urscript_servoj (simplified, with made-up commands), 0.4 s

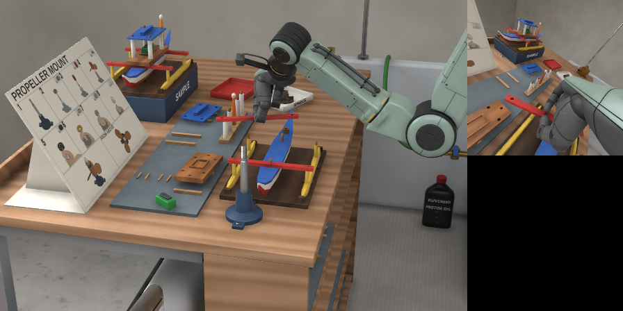R joints -6 14 109 -32 -98 63, 630 -34 118, 17 8 -98, 43 -90 0, 1, tips 22 41 128, 24 68 131, 8 54 75, -13 51 67. Torso joints 676. Base. Camera -31 1499 804, 39 -82 -42, -91 -42 -1
servoj([-0.1129, 0.2477, 1.9021, -0.5514, -1.7144, 1.0971])
rq_move(252)
set_thumb([0.022, 0.041, 0.128])
set_index([0.024, 0.068, 0.131])
set_middle([0.008, 0.054, 0.075])
set_ring([-0.013, 0.051, 0.067])
set_torso([0.676])
set_base([0.000, 0.000, 0.0000])

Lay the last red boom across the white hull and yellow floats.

servoj([-0.1105, 0.1953, 1.9404, -0.6575, -1.8324, 1.2711])
rq_move(255)
set_thumb([0.023, 0.052, 0.123])
set_index([0.026, 0.056, 0.124])
set_middle([0.008, 0.054, 0.076])
set_base([0.000, 0.000, 0.0001])
